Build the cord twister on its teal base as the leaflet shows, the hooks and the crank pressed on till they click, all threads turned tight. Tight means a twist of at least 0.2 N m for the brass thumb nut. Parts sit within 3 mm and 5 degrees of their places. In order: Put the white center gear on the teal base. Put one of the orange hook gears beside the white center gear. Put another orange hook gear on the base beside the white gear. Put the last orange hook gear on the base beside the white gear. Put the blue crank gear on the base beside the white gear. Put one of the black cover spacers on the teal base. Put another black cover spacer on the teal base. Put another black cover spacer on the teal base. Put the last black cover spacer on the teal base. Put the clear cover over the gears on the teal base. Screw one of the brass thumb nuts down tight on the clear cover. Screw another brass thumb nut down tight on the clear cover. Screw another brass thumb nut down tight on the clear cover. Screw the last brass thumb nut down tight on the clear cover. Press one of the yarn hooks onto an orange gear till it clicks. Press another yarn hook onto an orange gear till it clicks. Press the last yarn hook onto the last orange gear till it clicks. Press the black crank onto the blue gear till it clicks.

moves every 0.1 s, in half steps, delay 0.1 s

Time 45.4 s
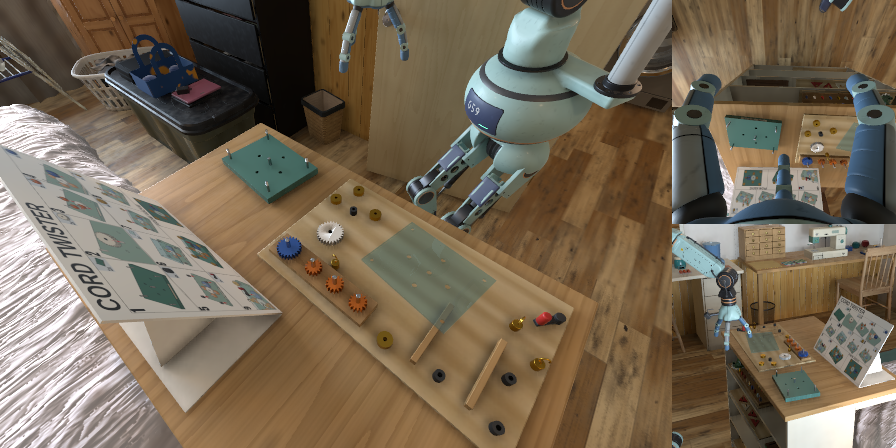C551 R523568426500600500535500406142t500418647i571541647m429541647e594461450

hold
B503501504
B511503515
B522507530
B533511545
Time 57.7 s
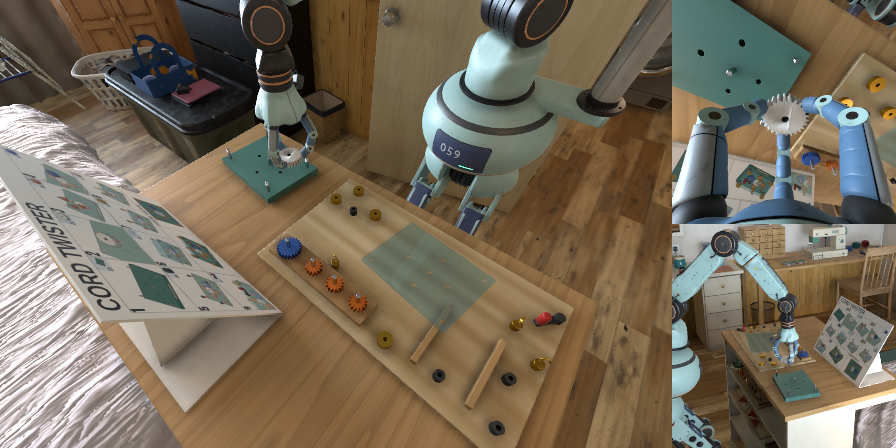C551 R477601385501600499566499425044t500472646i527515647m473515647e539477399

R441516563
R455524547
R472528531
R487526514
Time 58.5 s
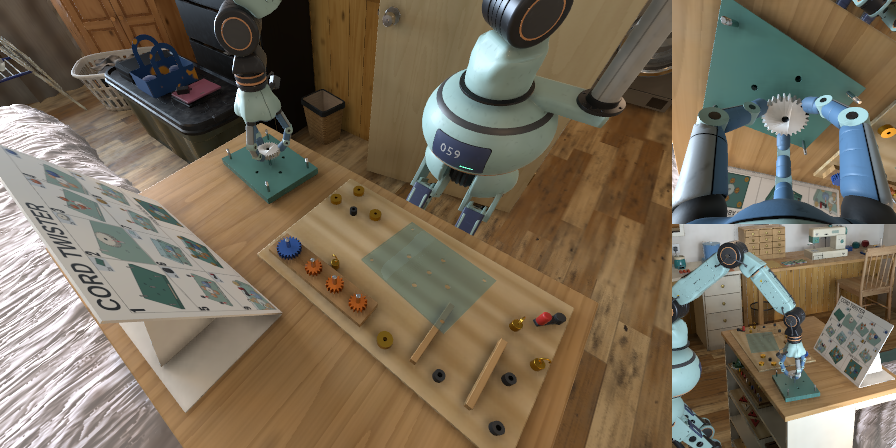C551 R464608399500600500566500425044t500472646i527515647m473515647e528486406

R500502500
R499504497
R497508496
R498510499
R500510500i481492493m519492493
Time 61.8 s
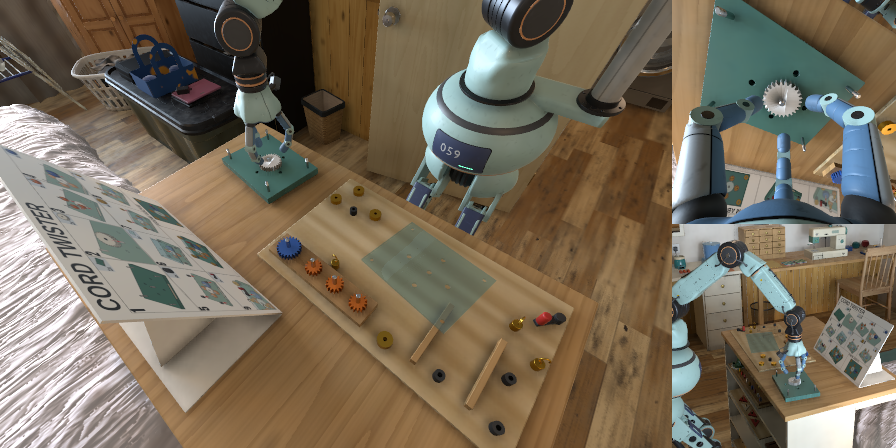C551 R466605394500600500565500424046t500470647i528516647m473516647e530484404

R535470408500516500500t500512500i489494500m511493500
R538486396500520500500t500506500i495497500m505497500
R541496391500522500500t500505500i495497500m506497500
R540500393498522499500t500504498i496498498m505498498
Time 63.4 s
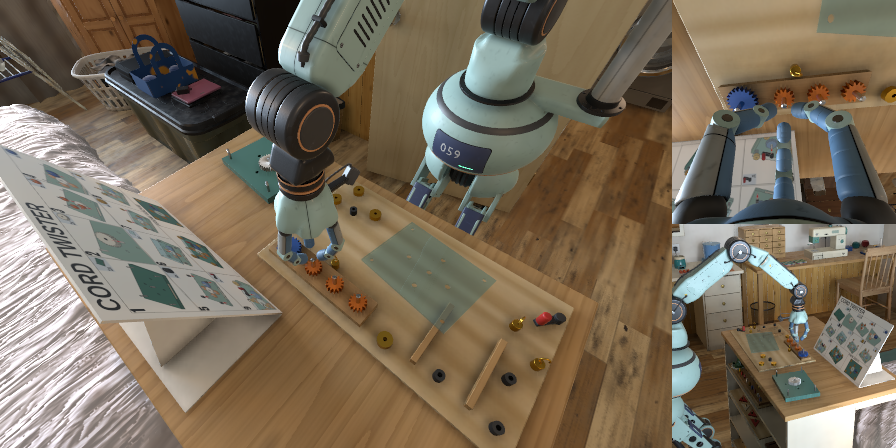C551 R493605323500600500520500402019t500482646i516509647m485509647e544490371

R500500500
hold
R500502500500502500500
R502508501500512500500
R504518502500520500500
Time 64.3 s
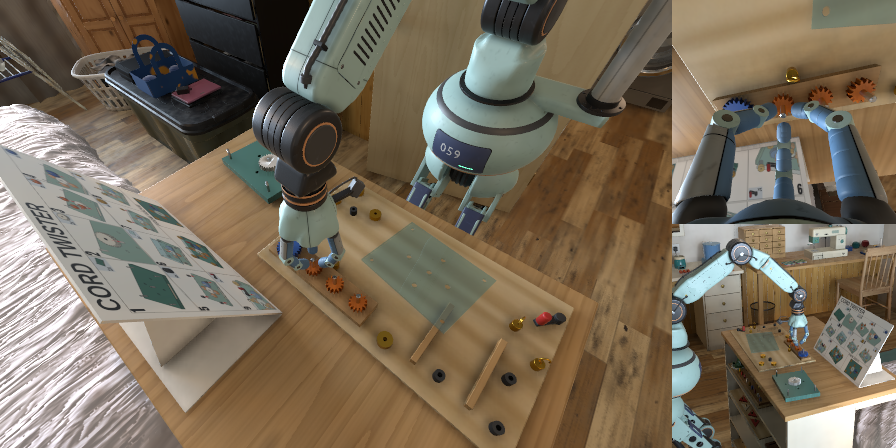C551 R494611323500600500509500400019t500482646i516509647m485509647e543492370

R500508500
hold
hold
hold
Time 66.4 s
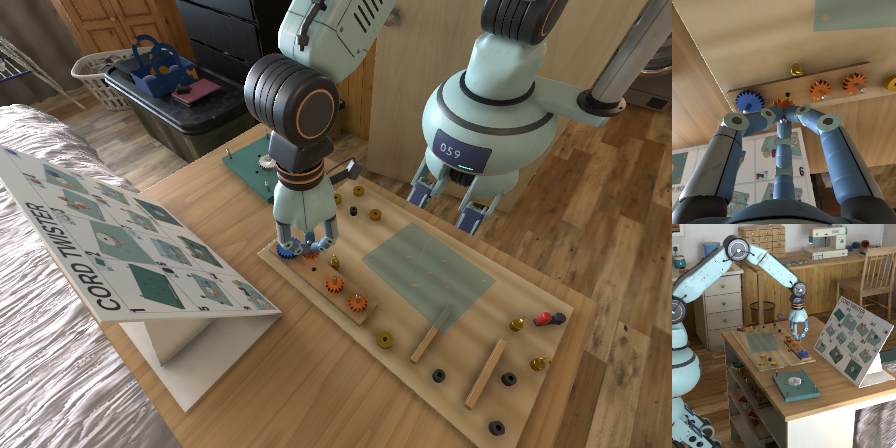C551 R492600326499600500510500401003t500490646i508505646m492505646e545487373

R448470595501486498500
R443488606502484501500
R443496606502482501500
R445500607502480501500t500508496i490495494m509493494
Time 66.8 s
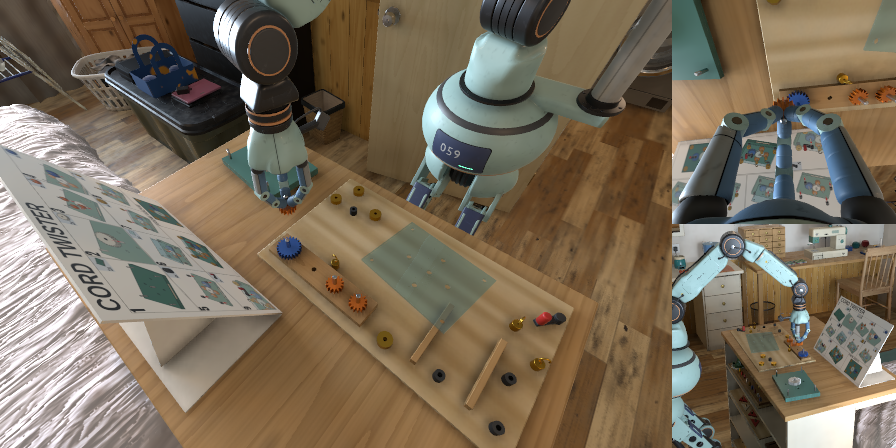C551 R479595350500600500523500403003t500490646i508505646m492505646e541481386

R445500607502480501500t500509495i489494493m511492493
R443500606502482501500t500510495i487493492m512492492
R442502608502482501500m513491492
R446508605502484501500
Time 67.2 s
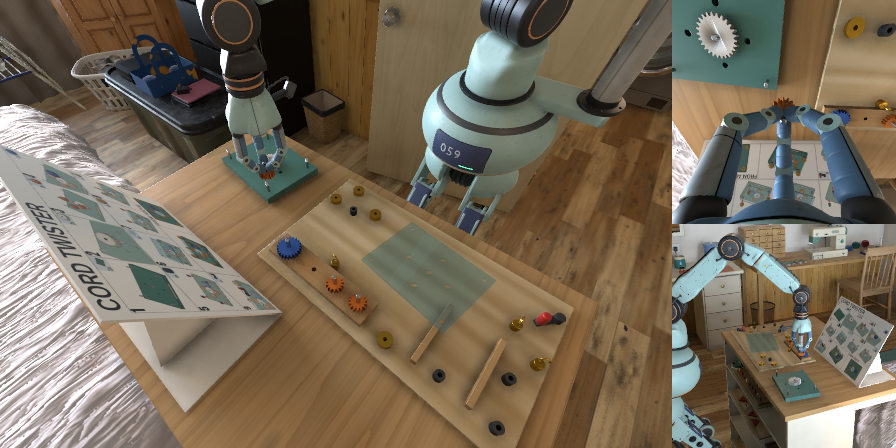C551 R467595373500600500537500407002t500490646i508504646m492505646e535482396

R449514598500488500500
R458526575500494500500
R472542549502498501500t500509495i489494493m511493493
R485544526t500510495i488494493m512492492
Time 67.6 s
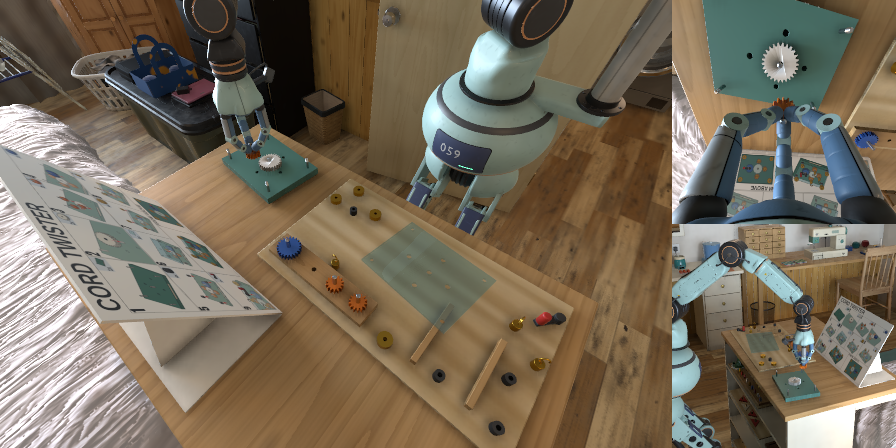C551 R458601390500600499543499410002t500490646i508504646m492505646e527487403

R496536509t500509495i489494493m511493493
R499524502t500507497i491495495m509494495
hold
hold
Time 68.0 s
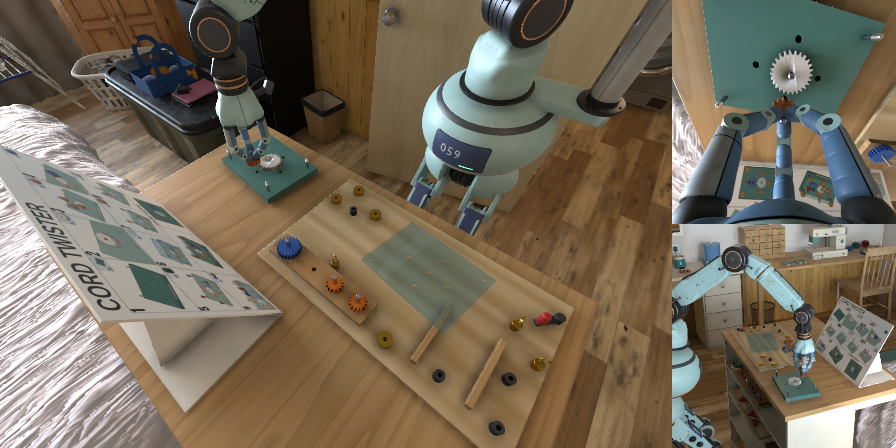C551 R457606391500600500543500410003t500490647i508504646m492505647e525490403

Rt500508496
R501500498
hold
hold
R501504498
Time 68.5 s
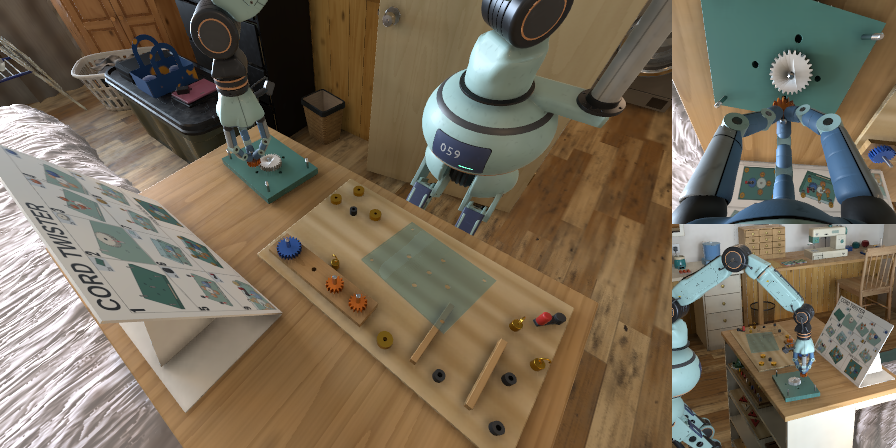C551 R457606391500600500543500409003t500490647i508504646m492505647e525490403

R501508498
R501510498
R500510500
R500510500
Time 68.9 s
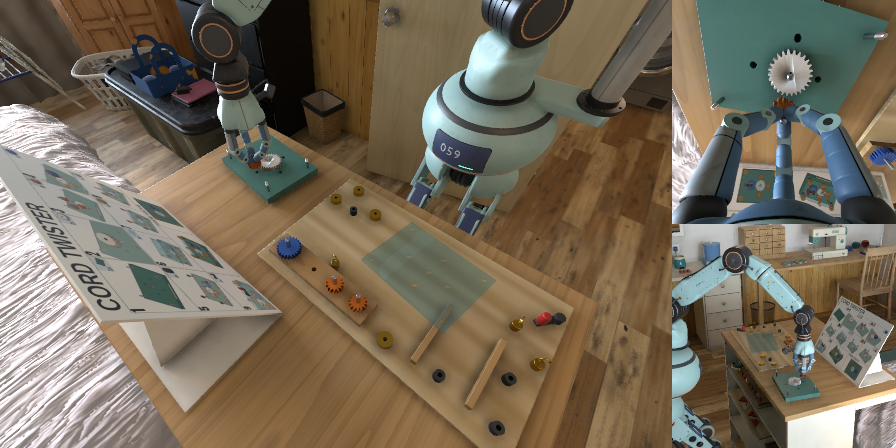C551 R457608391500600500543500409003t500490647i508504646m492505647e525491402

R500510500
R500510500
R500510500
R500510500
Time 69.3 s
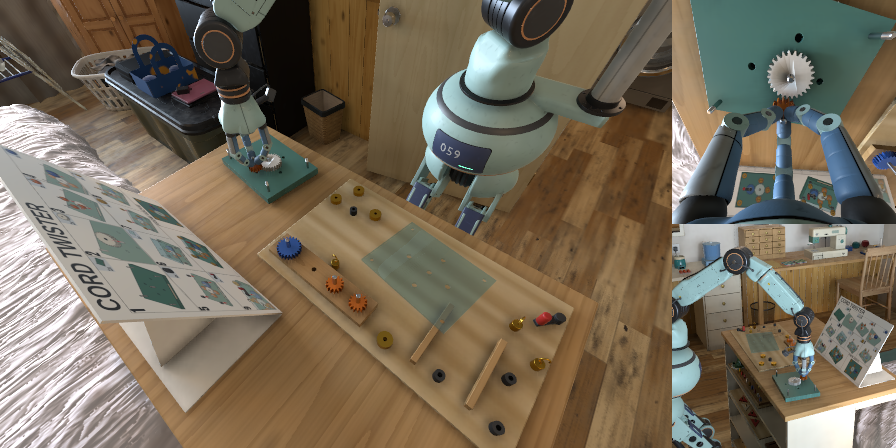C551 R457610391500600500543500409003t500490647i508504646m492505647e524492402

R500510500
R500510500
R500510500
R500510500
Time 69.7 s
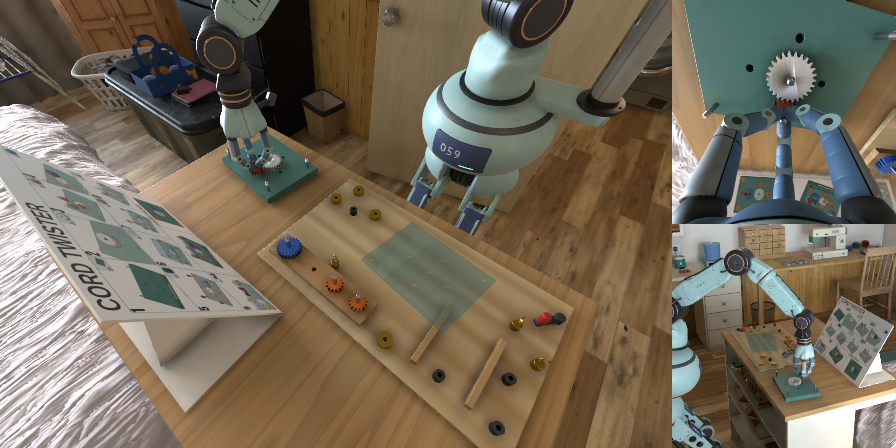C551 R457613391500600500543500409003t500490647i508504646m492505647e523493402

R500510500
Rm510493494
R500500500t500510495i489494493m512492492
hold
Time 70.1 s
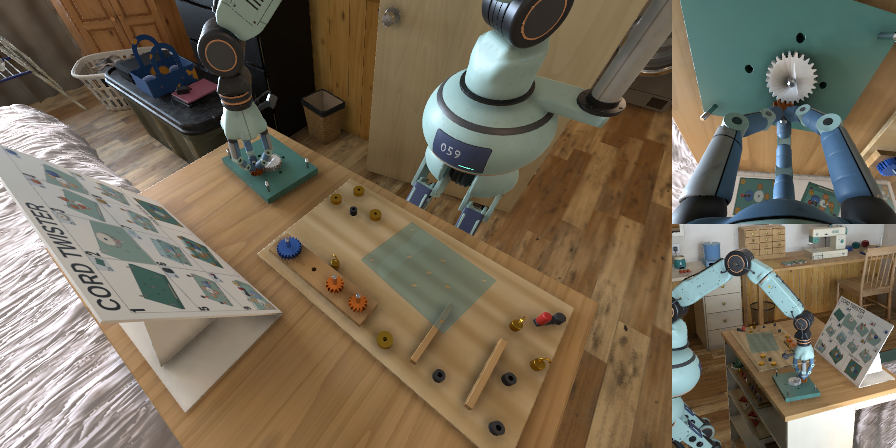C551 R457613391500600500543500409003t500490646i508504646m492505647e522494402

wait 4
R500500500t500506497i493496496m507495496
R500498500t500501499i499499499m501499499
Rt500498500i501501500m499501500
R500498500t500496500i503502500m497502500
R500488500t500493500i506504500m494504500
R501474498i506504500m494504500
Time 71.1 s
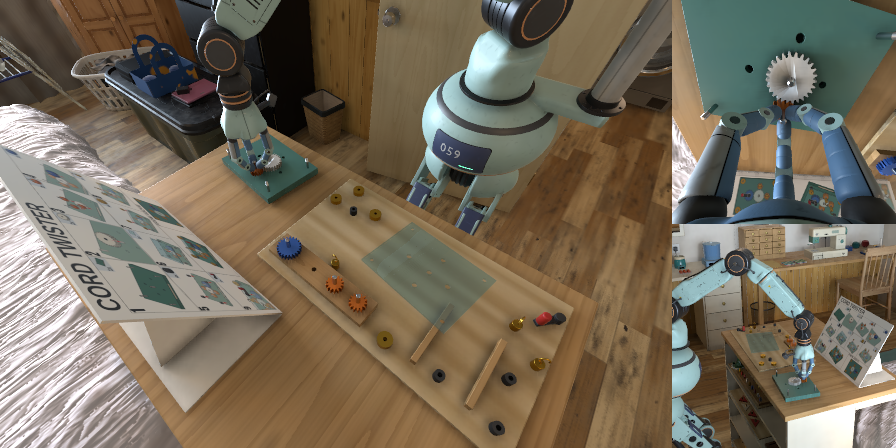C551 R457613391500600500543500409007t500488647i510505646m490506647e523493402

R507458490m496502500
R516452476t500499500
R531458448
R547472420
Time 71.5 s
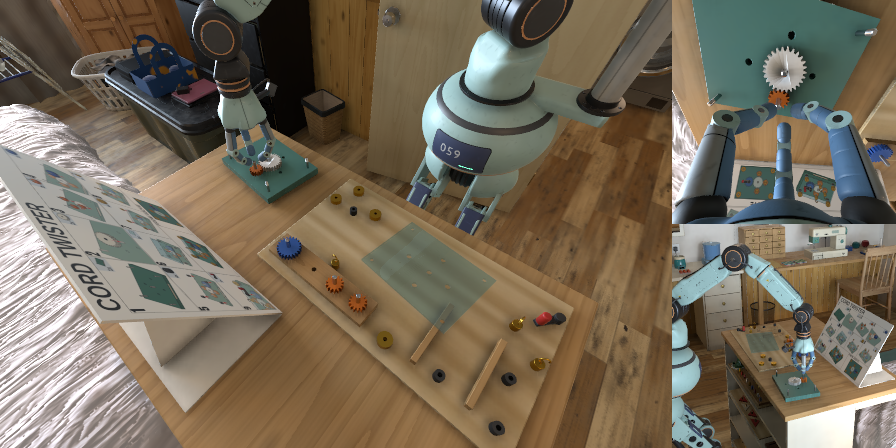C551 R460604387500600500542500409019t500482647i515509646m485509647e529487400

R557486403500498500500
R560494398
R561498394
R564500393
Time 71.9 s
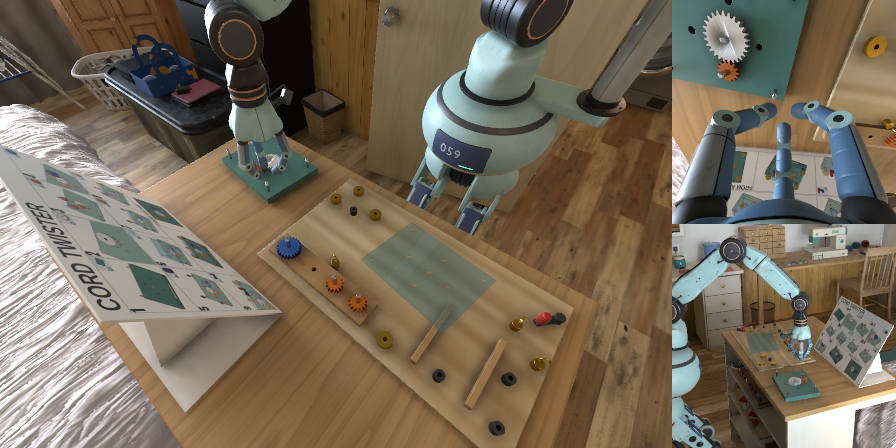C551 R471601369499600500543501410020t500482647i515509646m485509647e535483393

R564500393
R564500393499498497500
R561500394
R561502396
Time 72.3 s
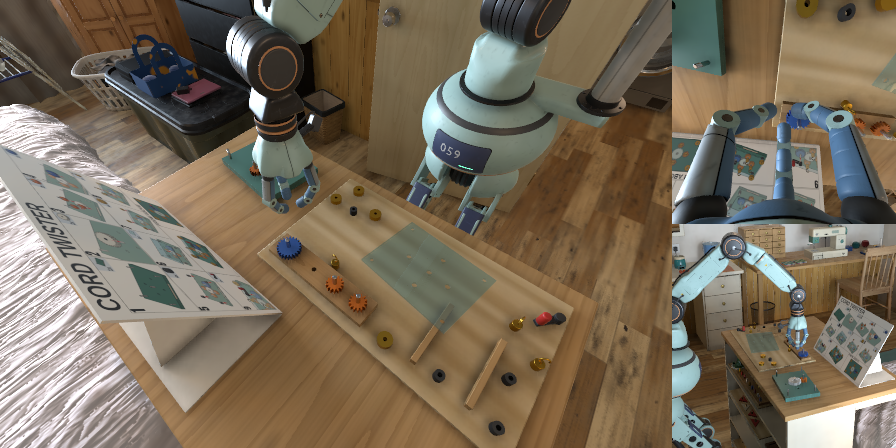C551 R487601343500600501544501410020t500482647i515509646m485509647e543483380

R560502398
R555504407
R548510423
R535512441
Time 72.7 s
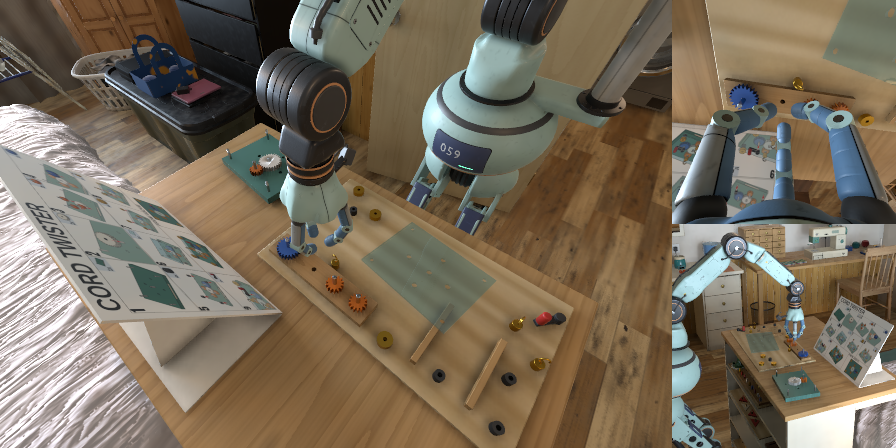C551 R499601321500600501544501410020t500482647i515509646m485509647e548487371

R522518464
R510520483
R503514495
hold
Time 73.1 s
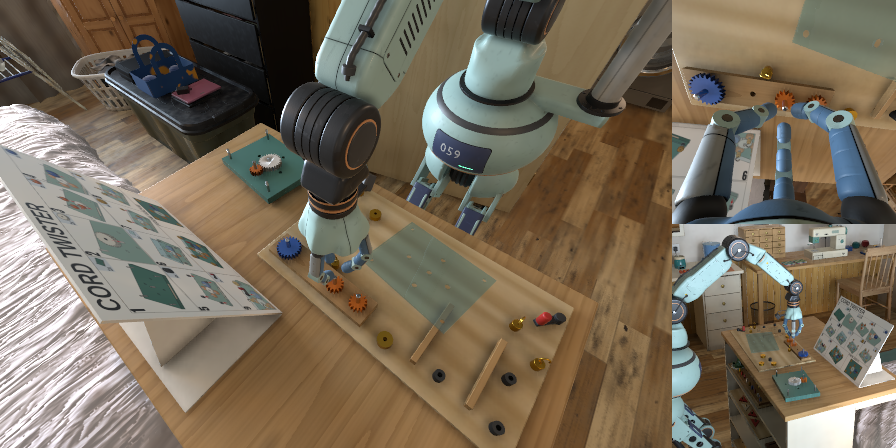C551 R504605315500600501544500410020t500482647i515509646m485509647e548489367

R500500500
hold
R500502500
R498510499
R497520501
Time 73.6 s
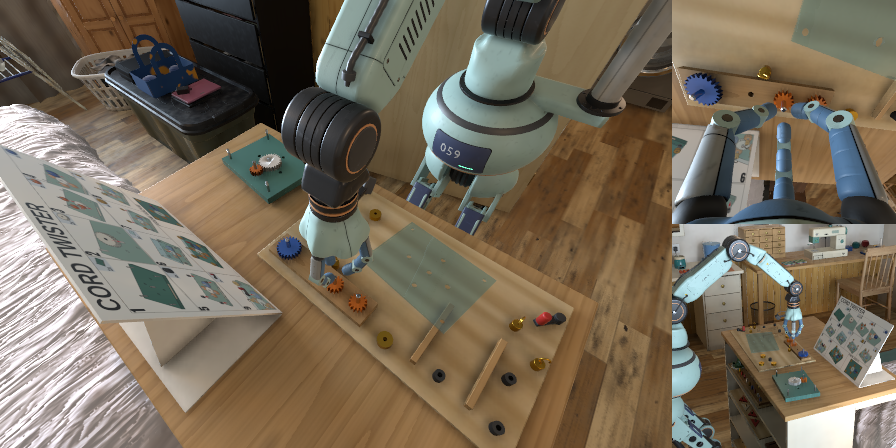C551 R504606315500600500544500410020t500482647i515509646m485509647e548490367

R498526499
R498528499
R500524500
R500514500
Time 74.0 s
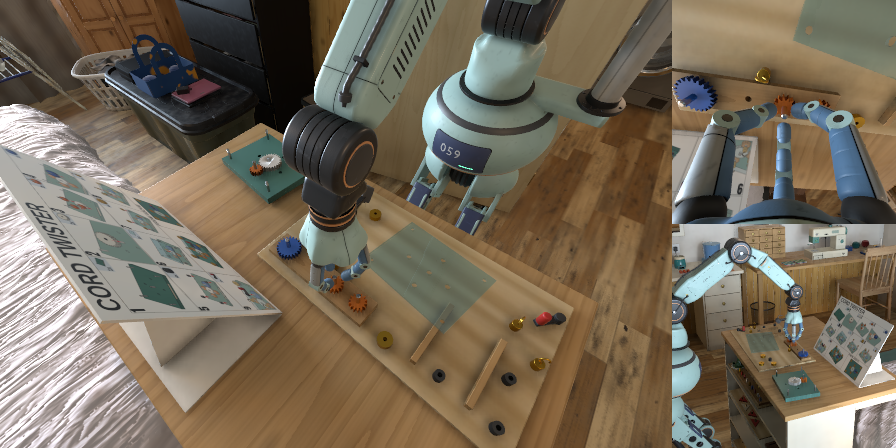C551 R503612315500600500544500410020t500482647i515509646m485509647e546493365

R500506500
hold
hold
Rt500505500i496498500m504497500
hold
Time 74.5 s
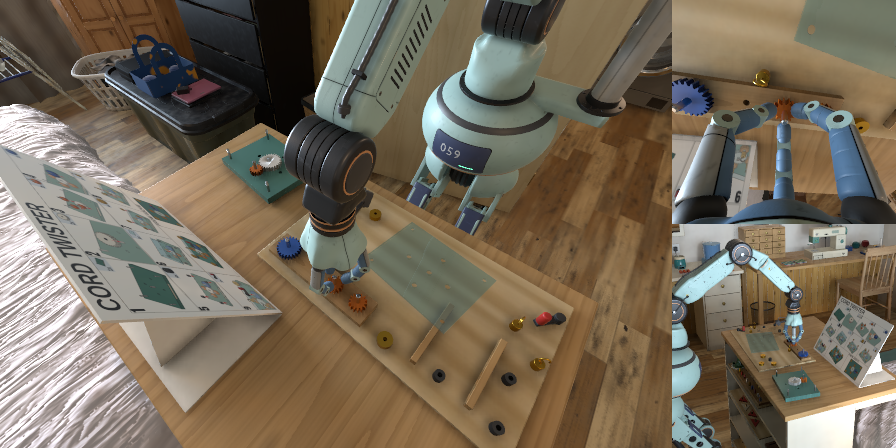C551 R503613315500600500544500410018t500483647i515509646m485508647e546494365

Rt500505500i496497500m505497500
Rt500505500i496497500m505498500
Rt500505500i496497500m505498500
Rt500505500i496498500m505497500
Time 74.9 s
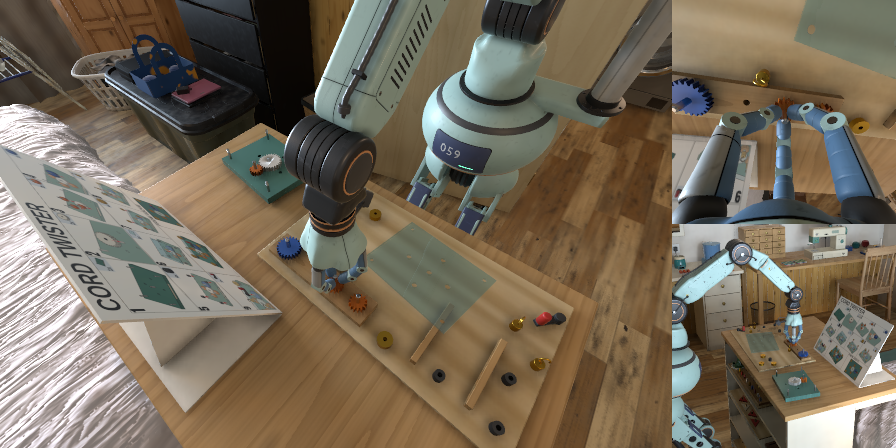C551 R503613315500600500544500410007t500489647i511506647m490506647e546494365

Rt500501500i499500500m502499499
Rt500504497i494497496m507496495
Rt500508495i489493493m512493492
Rt500511494i486492491m515492491
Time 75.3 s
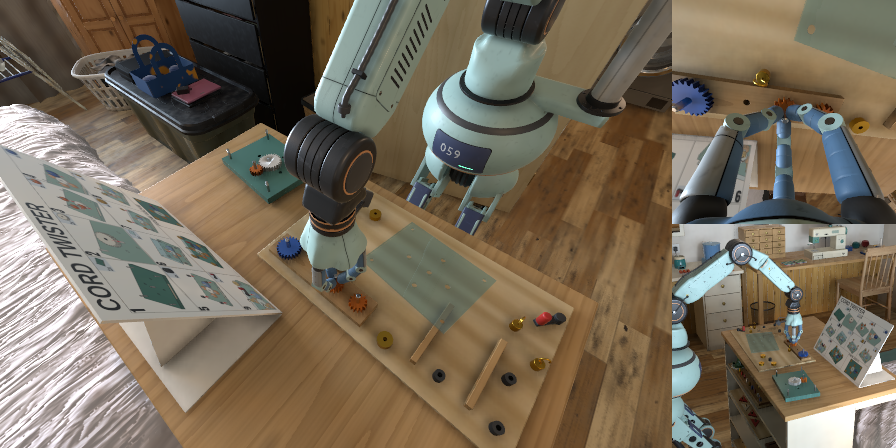C551 R503613315500600500544500410003t500491646i509505646m492504647e546494365

R500494500
R500482500t500510495
R499464502t500508496i489494493m512494493
R498444504t500506497i491495495m510495495
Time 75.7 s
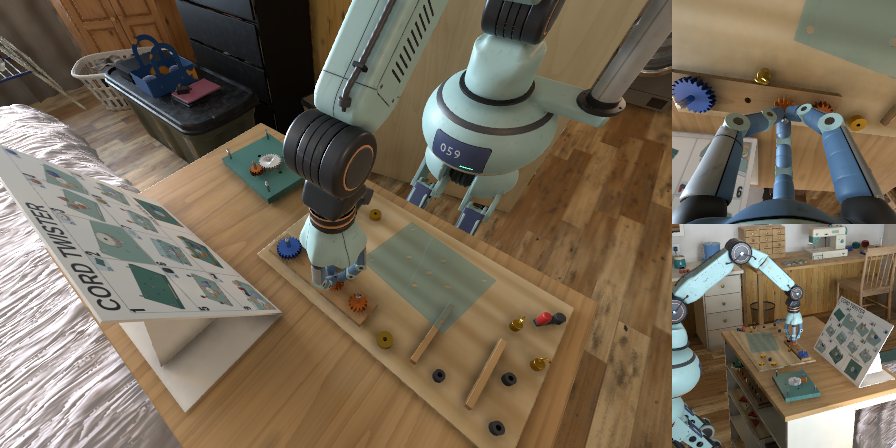C551 R503609315500600500544500410003t500491646i509505646m492504647e547491366

R491436524500504500500
R478440556500512500500m510495494
R466454586500524500500
R457474606500532500500
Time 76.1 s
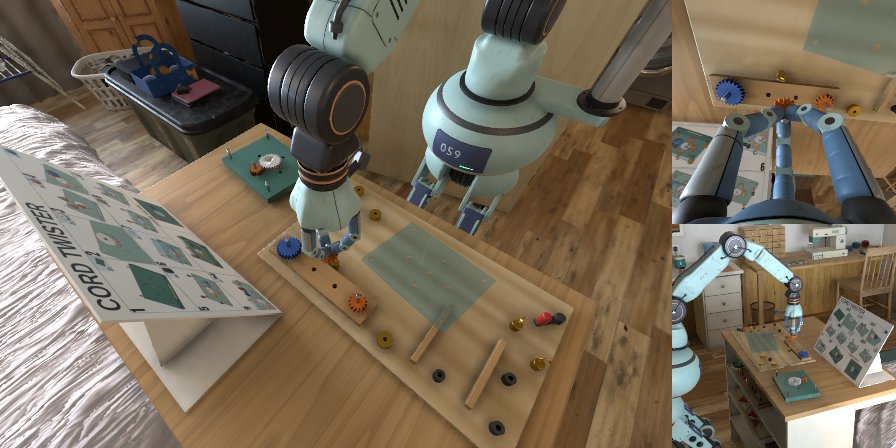C551 R498596326500600500535500406003t500491646i509505646m492504647e549482375

R452490615500536500500
R451496616501540498500
R451498616503544499500
R453500617502544501500t500508496i489494494m511494493
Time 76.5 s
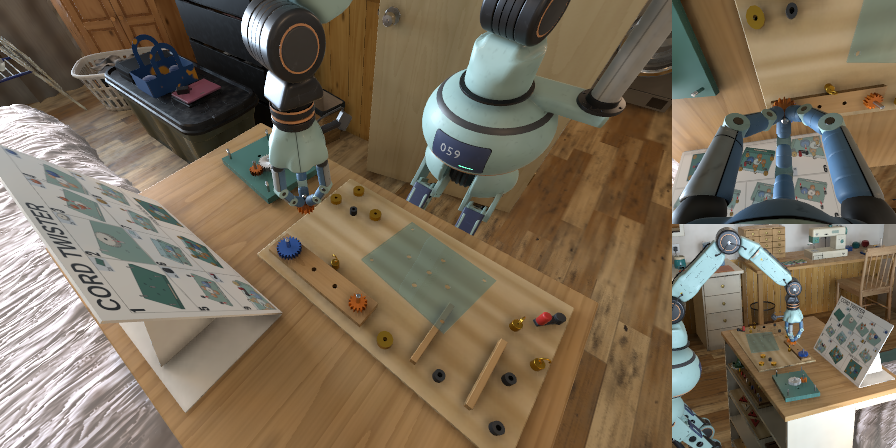C551 R489595348500600499510499400003t500491646i509505646m492504647e546478384

R453502617502542501500t500509495i488493493m513494492
R453502617502538501500t500508496i489494494m511494494
R453506613500534500500i488493493m512494493
R457512606500528500500t500510495i487493492m514493492
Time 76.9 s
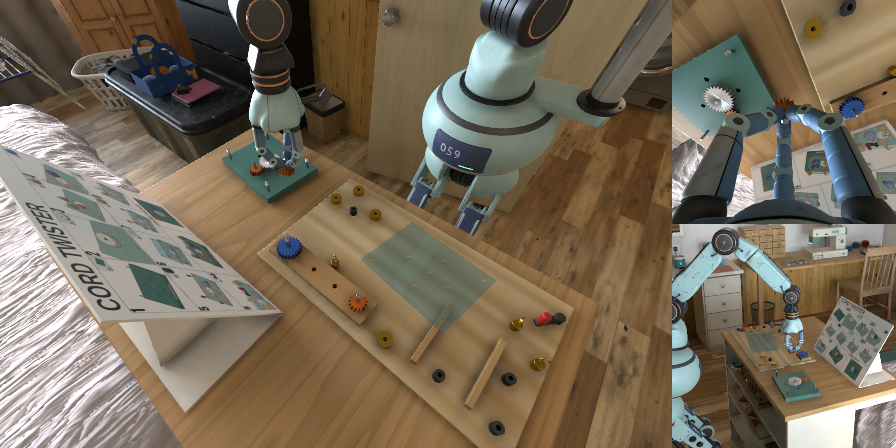C551 R477595376500600499476499403003t500491646i509505646m492504647e540476397

R464526585502518501500t500506497i491495495m510495495
R476542555t500507496i490495494m510495494
R488546530t500506497i491495495
R495538511
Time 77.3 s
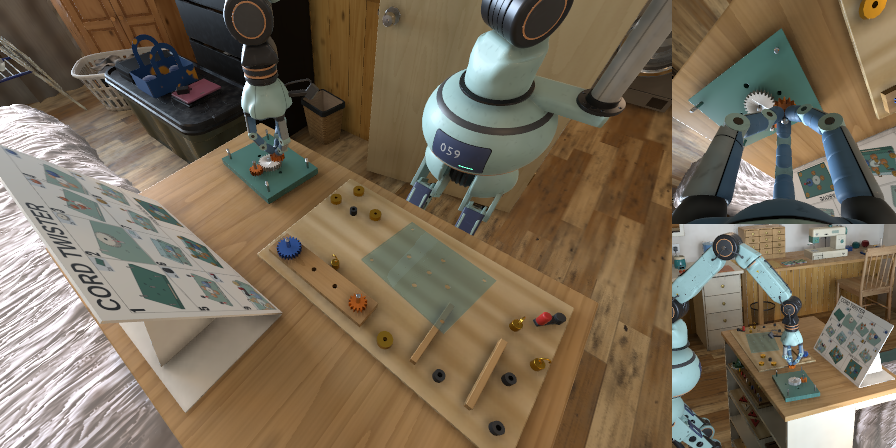C551 R471603390500600499468499405003t500491646i509505646m492505647e534480402

R499524502
hold
R500502500
hold
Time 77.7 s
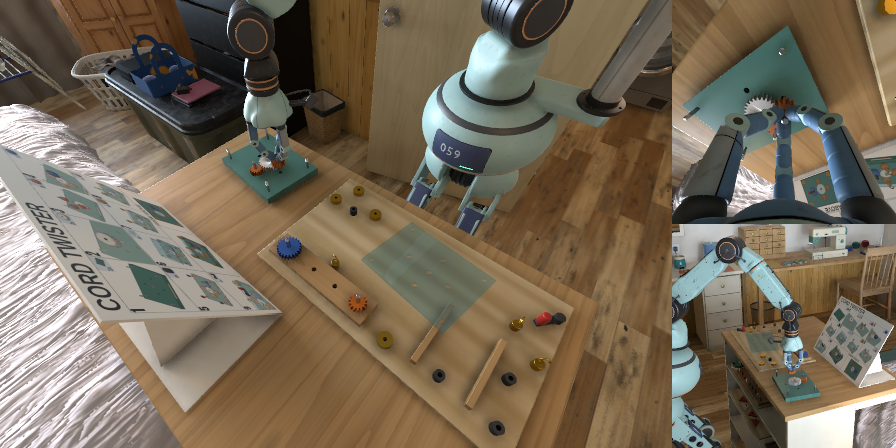C551 R471606390500600500468500405003t500491646i509505646m492505647e532482402

hold
R500502500
R500504500
R500508500
R500510500
R500510500
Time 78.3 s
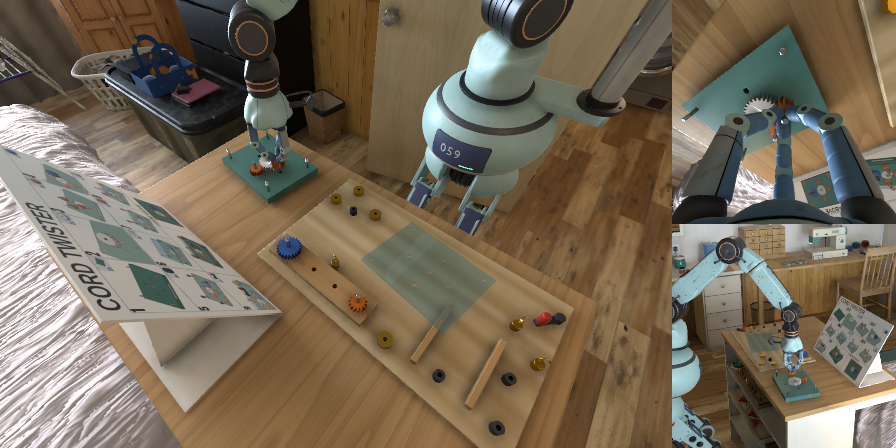C551 R471607390500600500468500405003t500491646i509505646m492505647e532483402

R500510500
R500510500
R500510500
R500510500
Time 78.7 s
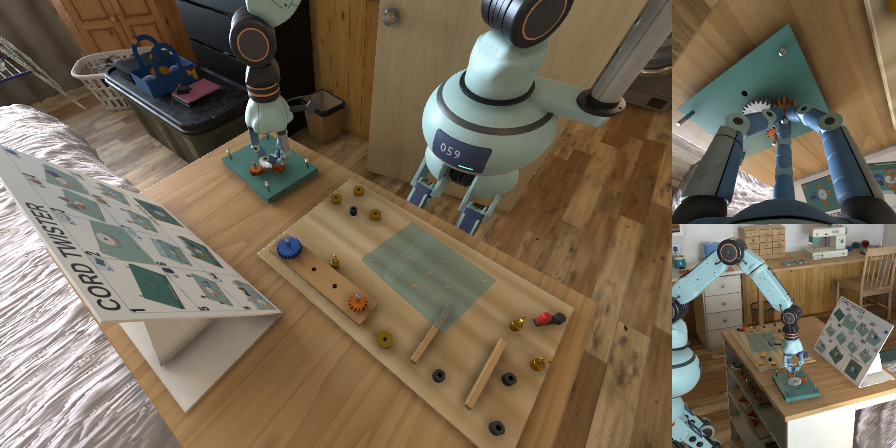C551 R471610390500600500468500405003t500491646i509505646m492505647e530484401

R500510500
R500510500
R500510500
R500510500
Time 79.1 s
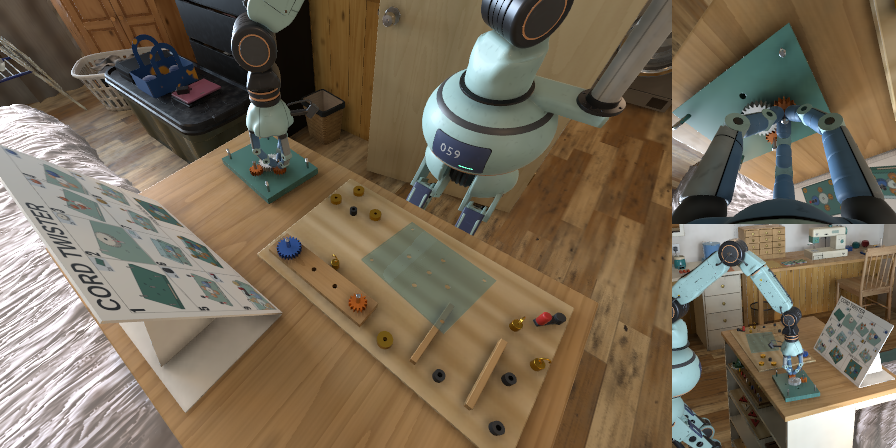C551 R471612390500600500468500405003t500491646i509505646m492505647e530485401

R500510500
R500508500
R500500500t500509495i489494493m512495493
Ri488494493m512494493
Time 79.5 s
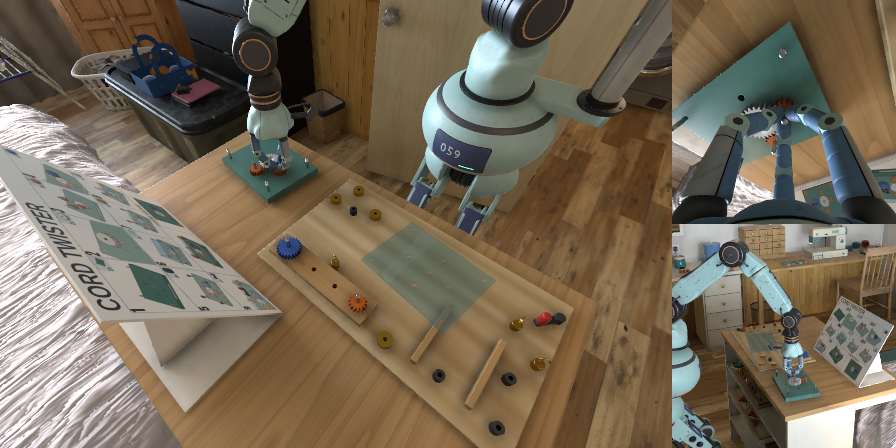C551 R471613390499600500468500405003t500491646i509505646m492504646e529486401

hold
hold
hold
hold
R501500498t500507497i490495495m510495495
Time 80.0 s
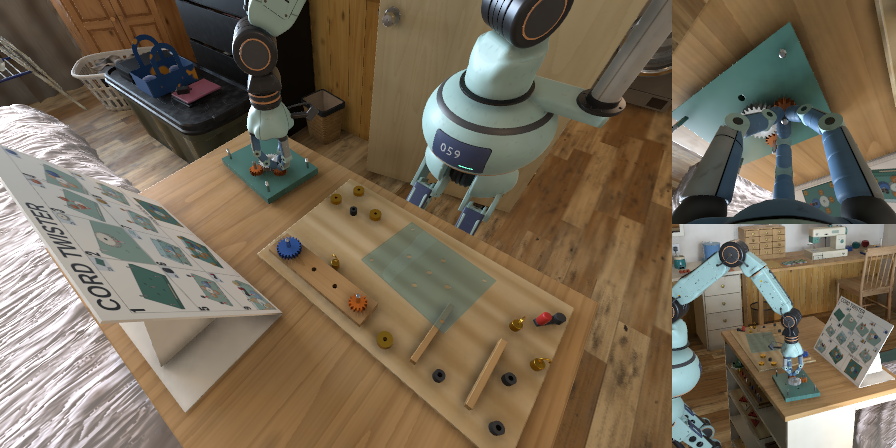C551 R471613391500600500468500405002t500491646i509505646m492504646e529486401

R501498498t500503499i496498498m504498498
Rt500499500i501500500m499500500
R500498500t500497500i503501500m498501500
R500490500t500495500i504502500m496502500
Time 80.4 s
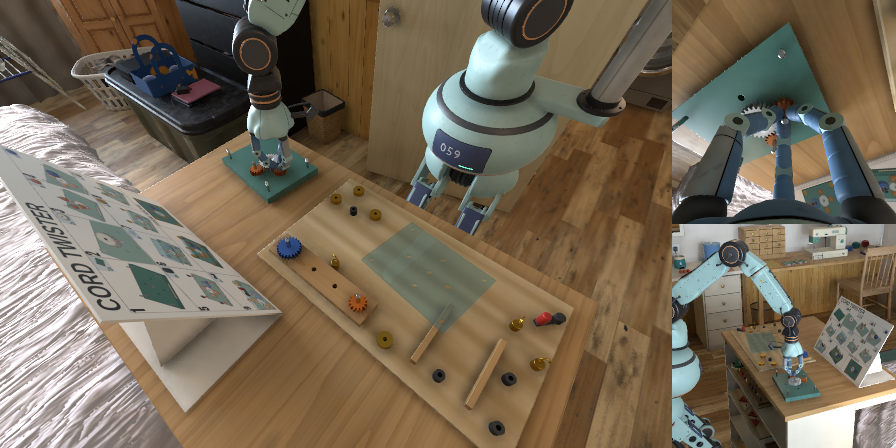C551 R471613390500600500468500405005t500490647i510506646m491505647e529485401

R500476500t500492500i506504500m493504500
R503462493t500494500i504503500m495504500
R509452480m497502500
R523458451501496498500
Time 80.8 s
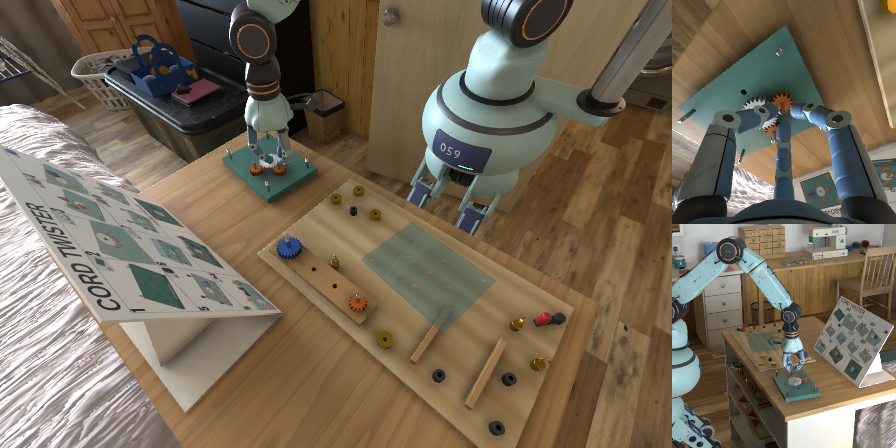C551 R472607389499600500468500405019t500482646i515509646m485509647e532483401

R536470424501490498500
R544484408500484500500
R547494401500482500500
R550498395498478499500
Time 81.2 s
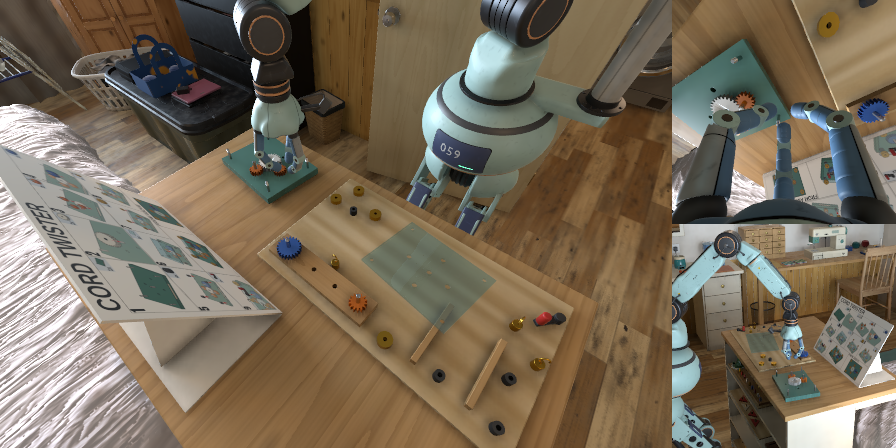C551 R481601370500600501479500402020t500482646i516509646m485509647e540478393

R547498396498476499500
R547500396500476500500
R549502397500476500500
R550500395498476499500
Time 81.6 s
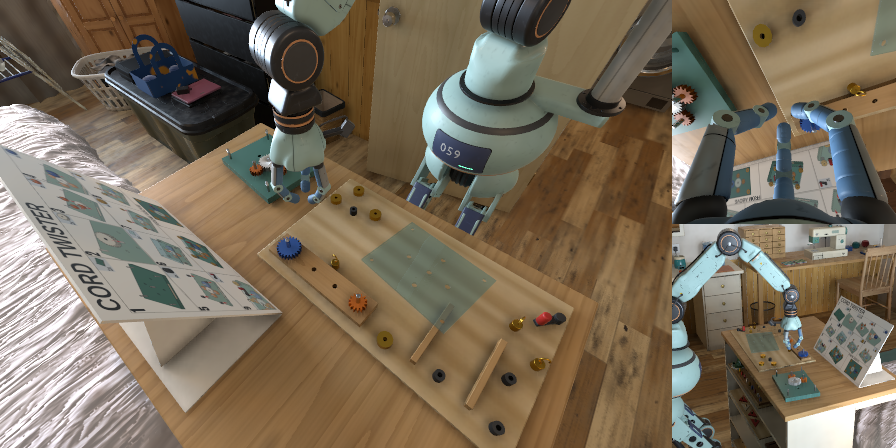C551 R492601347499600501497501400020t500482646i516509646m485509647e545479383

R549498397498478499500
R549500397498476499500
R548502399498476499500
R546502402498478499500
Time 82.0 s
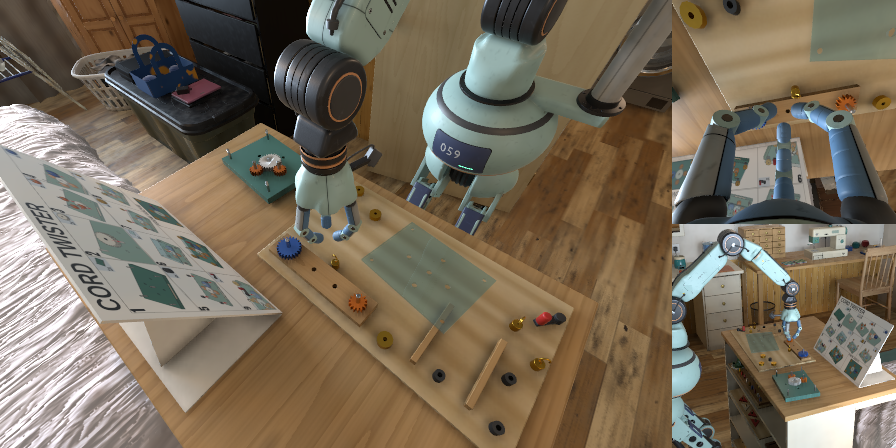C551 R503601324499600500515500401020t500482646i516509646m485509647e550483373

R542506411498480499500
R535510426498484499500
R527514442500488500500
R517518464500492500500
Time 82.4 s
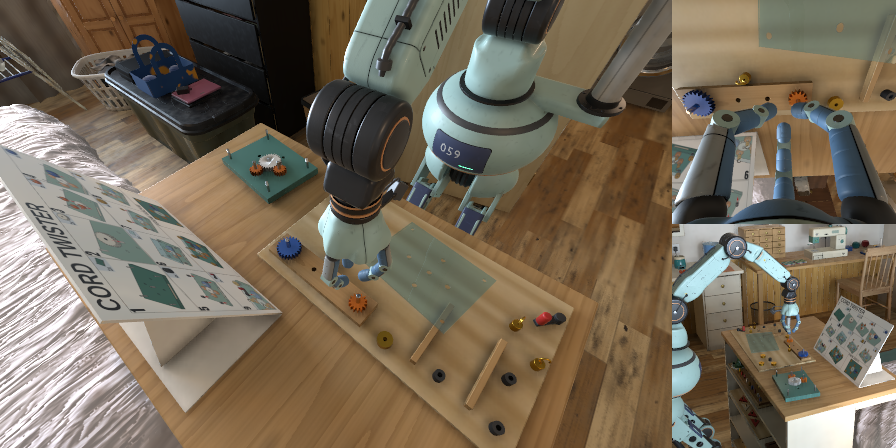C551 R511603308500600501527501404020t500482646i516509646m485509647e553488365

R507518486
R502512496
hold
hold
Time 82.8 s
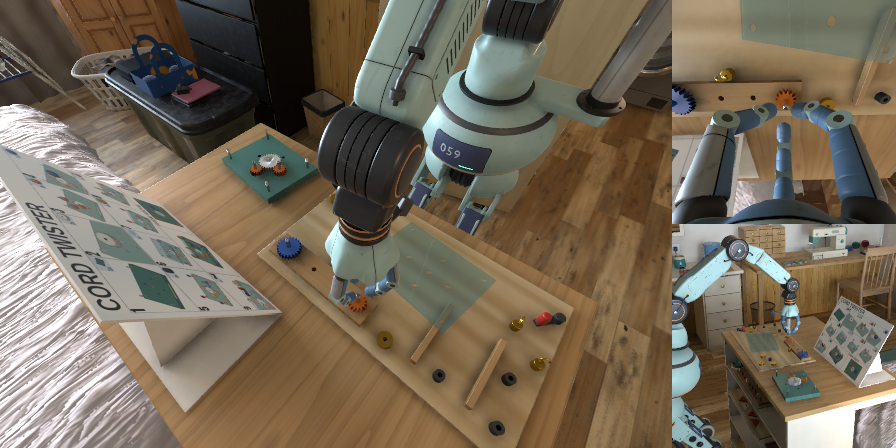C551 R512605306500600500528500404020t500482646i516509646m485509647e552490363

R500500500
R500502500
R503510499
R503518499
R503526499
R502530501
